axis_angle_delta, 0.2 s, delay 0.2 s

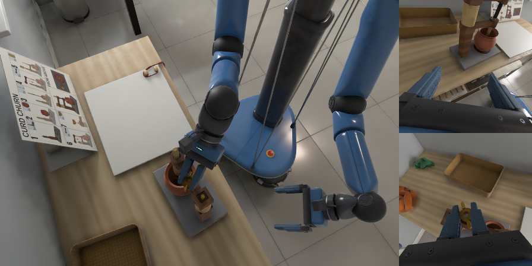R 680 57 344, 70 7 -71, 10 -99 0, 23. L 558 288 212, 42 -71 -57, -86 -50 -1, 94. Base. Camera 822 215 1054, -34 -28 -90, -61 80 -2

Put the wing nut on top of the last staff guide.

right position: 0.2 4.5 -0.7; rotation: -0.70 0.71 -0.08 0.6; gripper: 0.0
left position: 0.0 0.0 0.0
base: 0.0 0.0 0.0
